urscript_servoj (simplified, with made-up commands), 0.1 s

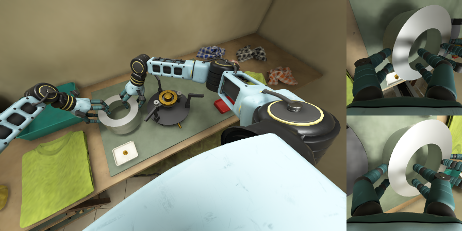R joints 63 33 -73 79 86 -67 -44, 548 -73 144, 5 45 -89, 10 88 46, 49, tips 19 -40 131, 19 25 130, -19 25 130, -19 -40 131. L joints 74 26 -87 63 -75 67 -66, 566 68 145, -5 -46 -89, -10 -88 46, 51, tips 19 34 131, 19 -33 131, -19 -33 131, -19 34 131. Torso joints 781. Base. Head -34 59. Camera 113 -38 665, 42 -29 -86, -56 -83 0
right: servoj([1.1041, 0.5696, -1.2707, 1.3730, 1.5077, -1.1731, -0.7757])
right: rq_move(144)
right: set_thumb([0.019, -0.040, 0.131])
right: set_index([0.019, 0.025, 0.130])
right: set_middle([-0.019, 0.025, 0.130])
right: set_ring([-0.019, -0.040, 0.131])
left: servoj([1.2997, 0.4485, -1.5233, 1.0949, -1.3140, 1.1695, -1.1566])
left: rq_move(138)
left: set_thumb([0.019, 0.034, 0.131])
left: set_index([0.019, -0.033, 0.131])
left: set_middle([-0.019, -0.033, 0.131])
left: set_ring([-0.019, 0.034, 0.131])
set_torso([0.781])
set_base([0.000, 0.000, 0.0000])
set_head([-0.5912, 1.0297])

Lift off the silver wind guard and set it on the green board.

right: servoj([1.0463, 0.5373, -1.2811, 1.3167, 1.4865, -1.1041, -0.8203])
right: rq_move(178)
right: set_thumb([0.019, -0.030, 0.131])
right: set_ring([-0.019, -0.027, 0.130])
left: servoj([1.2368, 0.4109, -1.5293, 1.0298, -1.3200, 1.1154, -1.2118])
left: rq_move(171)
left: set_index([0.019, -0.021, 0.130])
left: set_middle([-0.019, -0.019, 0.129])
left: set_ring([-0.019, 0.034, 0.132])
set_base([0.000, 0.000, 0.0004])
